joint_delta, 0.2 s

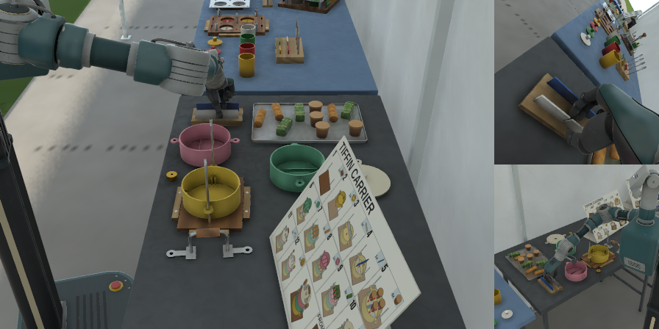R joints 76 16 -108 86 61 -32 8, 527 132 44, 17 -6 -98, 27 96 -2, 22, tips 15 28 124, 23 65 125, 6 66 125, -10 40 66, -21 39 60. Torso joints 773. Base. Camera 259 -1294 867, 19 79 -58, 97 -25 -1

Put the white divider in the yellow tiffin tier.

R500500500500500500500493t500504500i500497500m500496500r500500499l500499499 B500500500
